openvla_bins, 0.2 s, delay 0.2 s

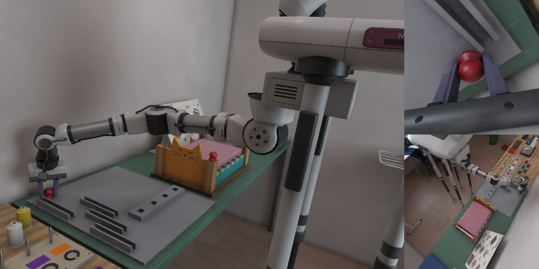R -540 207 1026, -20 88 43, -86 6 -51, 33. Base. Camera 1318, 10 -96 -27

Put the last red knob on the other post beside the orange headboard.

130 112 124 128 128 128 0 128 128 128
